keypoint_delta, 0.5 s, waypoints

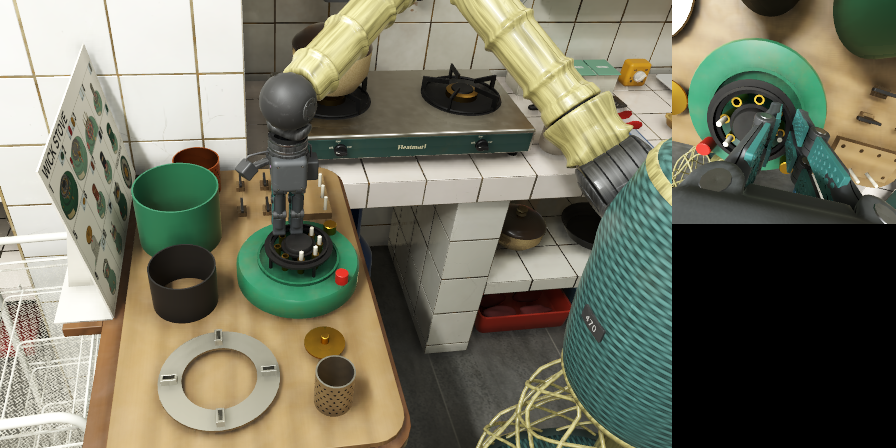R -44 687 848, 0 100 0, -16 0 99, 17. Camera 800, 4 63 78, 100 -6 0

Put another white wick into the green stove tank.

R504478525500500505502500496
